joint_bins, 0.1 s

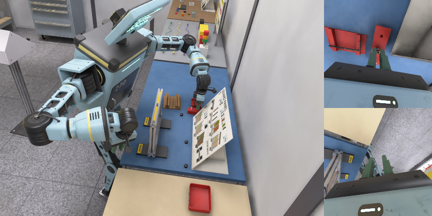R joints 119 79 -96 122 -74 104 74, 319 -384 229, -30 0 -95, -47 -87 14, 24. L joints 102 55 -105 103 81 -71 69, 460 305 52, 0 0 -100, 32 -95 0, 9. Torso joints 463. Base. Camera 775 -950 1043, -33 71 -63, 88 46 6

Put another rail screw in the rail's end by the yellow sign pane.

128 128 128 128 128 128 128 56 129 129 129 129 129 127 128 0 128 128 128 128
